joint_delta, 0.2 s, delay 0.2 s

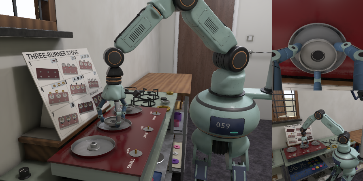R joints 56 40 92 9 44 -37, 293 -459 97, 0 -1 -100, 91 -42 1, 76, tips 0 -45 146, 40 23 146, -40 23 146. Torso joints 285. Base. Camera 1058 -166 408, -94 -25 -23, -26 97 0

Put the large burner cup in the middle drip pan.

R500503500501497500505t500497500i503502500m497501500 B500500500
